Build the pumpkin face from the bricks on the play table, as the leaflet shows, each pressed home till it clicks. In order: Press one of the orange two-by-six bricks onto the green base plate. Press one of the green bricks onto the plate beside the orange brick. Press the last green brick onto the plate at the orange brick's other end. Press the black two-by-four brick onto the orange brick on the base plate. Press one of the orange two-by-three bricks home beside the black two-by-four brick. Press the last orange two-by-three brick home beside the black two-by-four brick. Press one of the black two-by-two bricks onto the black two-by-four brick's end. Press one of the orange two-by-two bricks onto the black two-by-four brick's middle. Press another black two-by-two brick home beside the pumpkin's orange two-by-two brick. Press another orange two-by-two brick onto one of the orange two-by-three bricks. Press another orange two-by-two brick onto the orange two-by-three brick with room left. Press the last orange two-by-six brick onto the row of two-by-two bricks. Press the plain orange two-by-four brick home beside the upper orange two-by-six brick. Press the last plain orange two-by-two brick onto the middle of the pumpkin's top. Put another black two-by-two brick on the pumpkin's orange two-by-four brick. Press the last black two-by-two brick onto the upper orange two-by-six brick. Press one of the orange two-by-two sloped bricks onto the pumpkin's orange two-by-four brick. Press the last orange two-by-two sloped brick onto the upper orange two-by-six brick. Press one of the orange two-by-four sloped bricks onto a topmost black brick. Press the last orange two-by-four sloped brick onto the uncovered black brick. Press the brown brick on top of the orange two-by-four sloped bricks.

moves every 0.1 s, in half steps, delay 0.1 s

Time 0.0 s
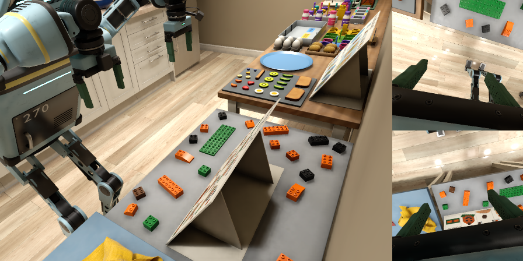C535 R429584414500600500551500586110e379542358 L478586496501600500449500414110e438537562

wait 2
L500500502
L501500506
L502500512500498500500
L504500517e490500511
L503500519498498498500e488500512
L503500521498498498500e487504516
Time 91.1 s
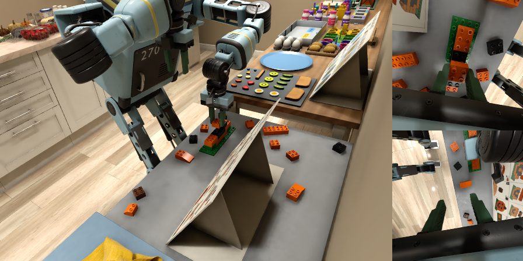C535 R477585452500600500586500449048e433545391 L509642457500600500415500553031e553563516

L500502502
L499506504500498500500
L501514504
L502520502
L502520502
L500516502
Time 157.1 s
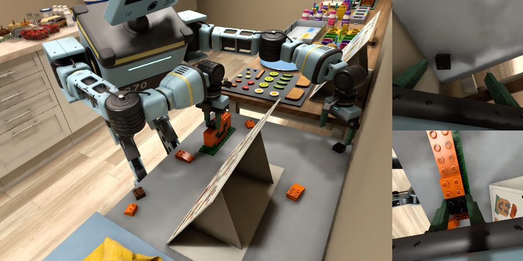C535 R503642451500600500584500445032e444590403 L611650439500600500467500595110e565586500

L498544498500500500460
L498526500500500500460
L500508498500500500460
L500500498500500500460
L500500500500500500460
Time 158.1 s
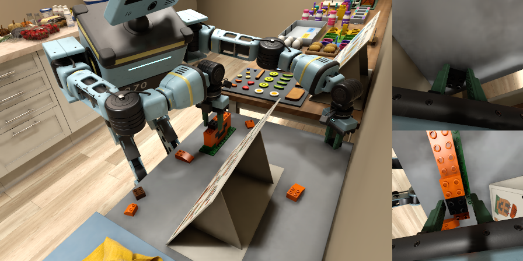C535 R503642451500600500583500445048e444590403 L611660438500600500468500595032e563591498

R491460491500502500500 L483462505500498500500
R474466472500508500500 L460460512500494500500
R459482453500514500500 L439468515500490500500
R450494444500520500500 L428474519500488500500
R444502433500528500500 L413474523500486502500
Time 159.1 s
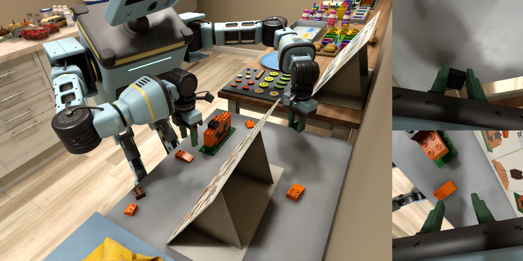C535 R480638423501600500554500416051e414590384 L575644448501600499447501585032e571579524

R410520399500562502500 L369466535502468502500e500484512
R412518398500560502500 L369468535502468502500e499480504
R412520398500558500500 L369468535502470502500
R412518398500554500503 L369466535500472500500
R414520402500546502500 L375470534502474500500
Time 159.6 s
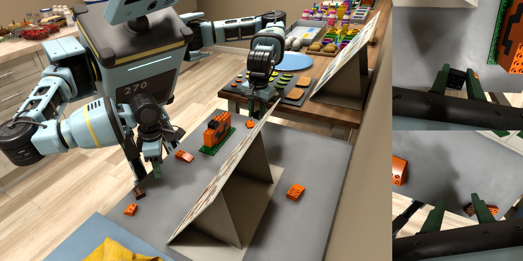C535 R453643394500600500496500400055e375592380 L538635458500600500424501565032e571573526

R425520412500536500500 L386474529502480502500
R440522430500526500500e439494513 L407486524502486502500e491480454
R460524455500514500500 L439500517
R481518479498506500500 L466508509
R495510493 L488506502500498502500
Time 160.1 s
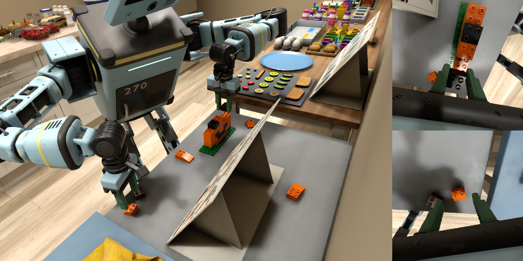C535 R437649376500600501471501404055e360592383 L514631465501600500416500554032e569570517

hold
hold
R500500500
L505494495
L514484488
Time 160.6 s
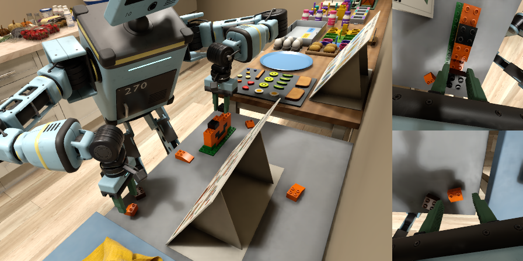C535 R437650375500600500470500405055e360592383 L513632465500600500415500553032e570570517

L536488473
L566510449
L580544439
L573582446e500536488
L552604461e500544486
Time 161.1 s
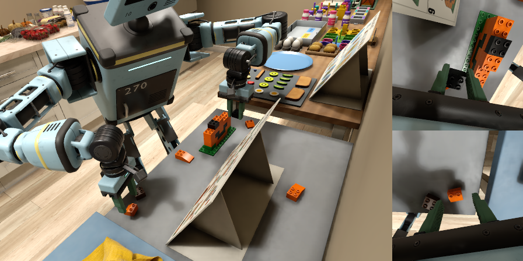C535 R437650375500600500470500405055e360592383 L529639453499600501415499553032e570575517

L527608480e500546488
L509594495
L500566500
L498540500
L498518500
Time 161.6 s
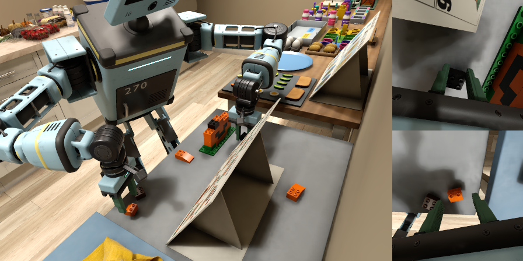C535 R437650375500600500470500405055e360592383 L533660450500600500415500553032e570584515

L500504502500500500525
L500500502
hold
hold
L500488500
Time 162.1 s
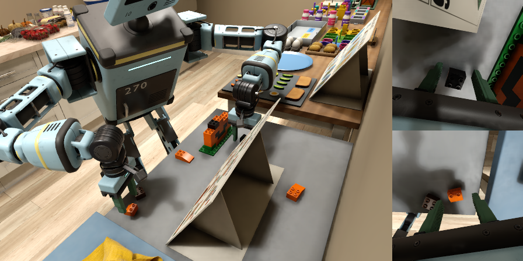C535 R437650375500600500470500405055e360592383 L533660450500600500415500553057e570585515

L500464500
L500448500
L500448498
L500462500
L500480500
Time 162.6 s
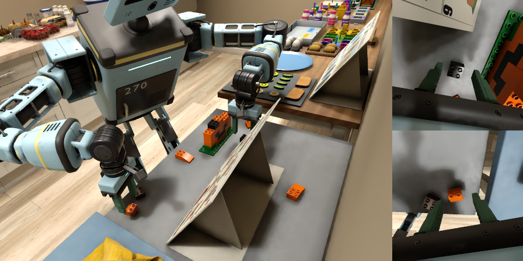C535 R437650375500600500470500405055e360592383 L533649450500600500415500553057e570580516

hold
hold
L505526505500508500492e501504504
L510550512500514500500e501514506
L510556516500512500500
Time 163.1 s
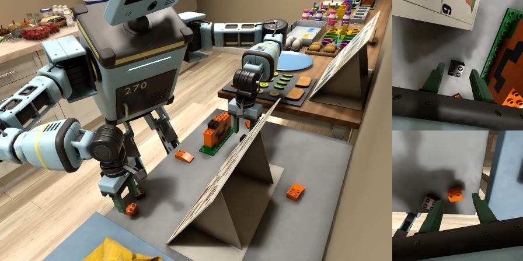C535 R437650375500600500470500405055e360592383 L533652451500600500417500556049e570580516

L508546511500506500460
L505526507500502500460
L502508502500500500465
hold
L500500502
L500482500
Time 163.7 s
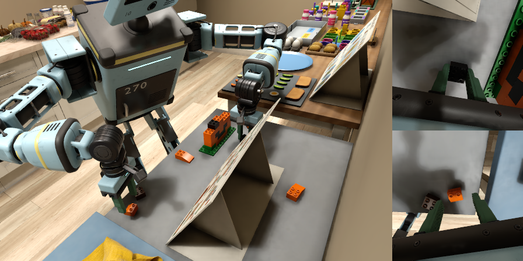C535 R437650375500600500470500405055e360592383 L535659453500600500420500560031e570584518

L500454500
L498418502500496500500
L489394506500494498500e500446510
L461392518500494498500
L432408534502494500500
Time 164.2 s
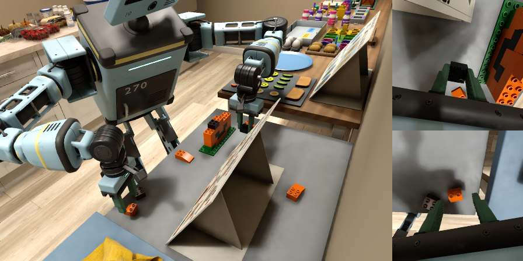C535 R437650375500600500470500405055e360591383 L534644454500600500418500558031e571577520

L416444544502494500500
L418474546502494500500
L438498535
L462510521500498502500e496496487
L483512507
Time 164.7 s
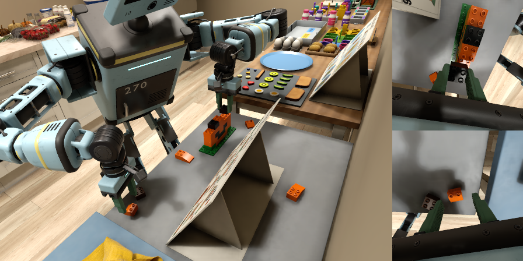C535 R437650375500600500470500405055e360592383 L514631464501600500416501554031e569570517

L496504501
hold
hold
L502502500
L502506502500502500500
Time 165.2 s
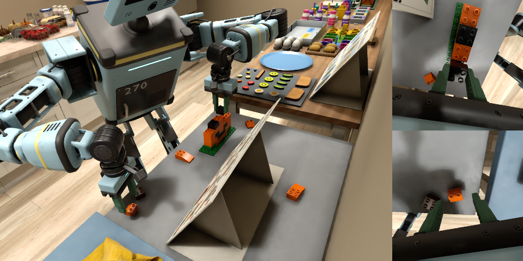C535 R437650375500600500470500405055e360592383 L513632464500600500415500553031e569570517

L502514502
L500520500
L498520498
L498516498
L500510498
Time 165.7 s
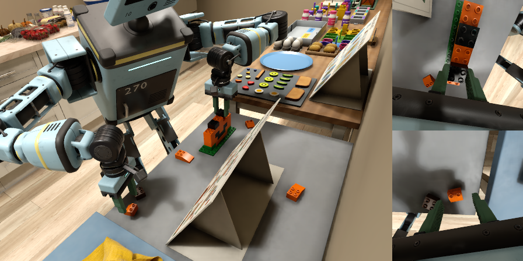C535 R437650375500600500470500405055e360592383 L513636464500600500416500554031e570572516

L500506500
L500506500
L500508500
L500512500
L500518500
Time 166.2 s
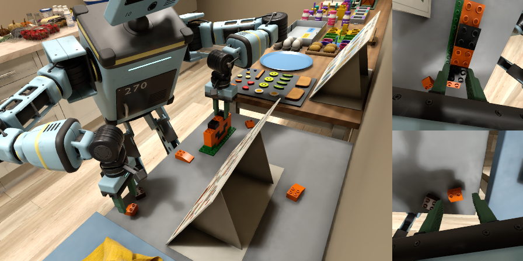C535 R437650375500600500470500405055e360592383 L513638464500600500416500554031e570573516

L500522500
L500522500
hold
hold
L500510500
L500500500
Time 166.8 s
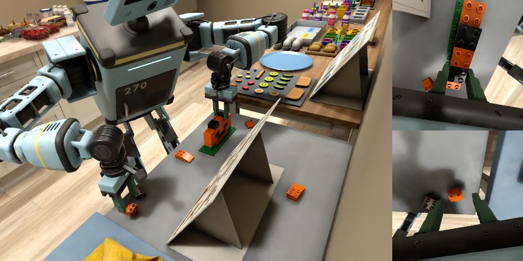C535 R437650375500600500470500405055e360592383 L513639464501600499416501554031e570574516

L500498500
hold
hold
R495524503500502500500 L500498500500500500517
R491550505
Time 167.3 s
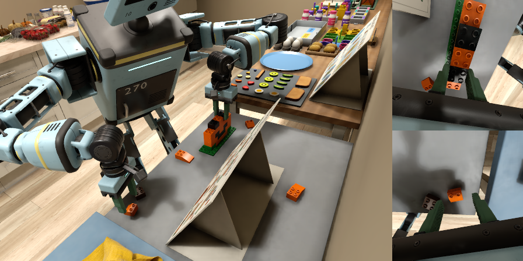C535 R437650375500600500470500405055e360592383 L513639464500600500416500554031e570574516

R489558506500502500500
R491546505500502500460
R495526503500500500460
R498508500500500500460
R500500500500500500462
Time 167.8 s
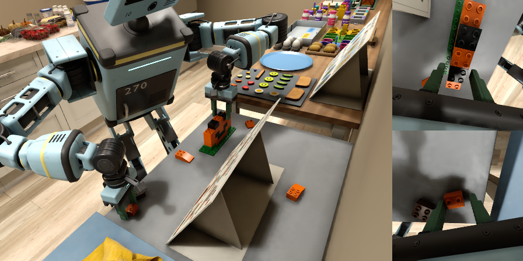C535 R435661376500600500469500405032e359596384 L513639464500600500416500554048e570574516

R500500500
hold
R500496500 L500498502
R500478500 L502480502
R505456507500496500500 L508462503500506500500
R528440531500484500500 L529464510500532500500
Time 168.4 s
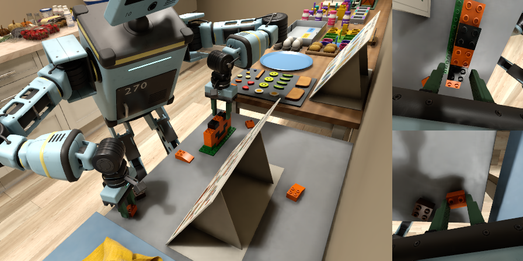C535 R435659376500600500469500405031e359595384 L513637465500600500416500554048e570573516

R554436557500472500500 L549478522500562500500
R575448578500460502500e578484478 L557492525500582500500e508500568
R585462590500452502500 L551502524500590500500e507502562
R589470595500446500500 L545506521500592500500e504506555
R589472595502442500500 L544510519500592500500
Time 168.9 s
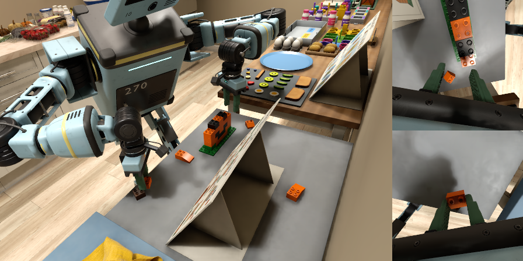C535 R452644394500600499502499400031e380591379 L525632470500600500465500594048e572573533

R589474595502440500500 L542510519500592500500
R589474595500438500500 L540510518500594500500
R589472595500438498500 L538514518498594500500
R587472594500442498500 L538518518498592500500e496506538
R587474594500446500500 L536526516500592500500
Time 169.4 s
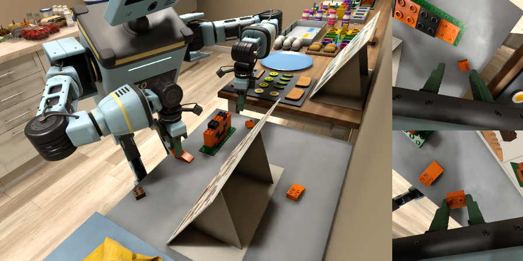C535 R476637419500600500555500417031e412589383 L536635475500600500548500588048e571576545

R587474592500450500500 L534532513500592500500
R580478585500460500500 L526542512500582500500
R570484573500470498500 L517544509498570500500
R547498550500482498500 L507540505498546500500
R526508528500492498500 L502532502500524500500
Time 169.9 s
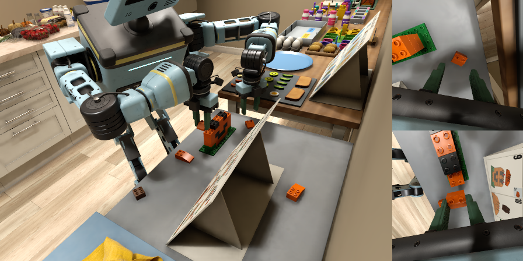C535 R495632440499600500581500442031e435586395 L543644478500600500593500537048e571580549

R510510512 L500518498500510500500
R504504503 L500506498
hold
hold
R498504498
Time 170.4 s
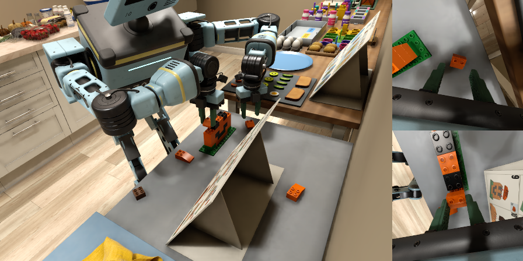C535 R499633444500600500583500445031e439586398 L544649478500600500596500527048e571582549

R499510496
R499518496
R500520498
R502520502
R501516504
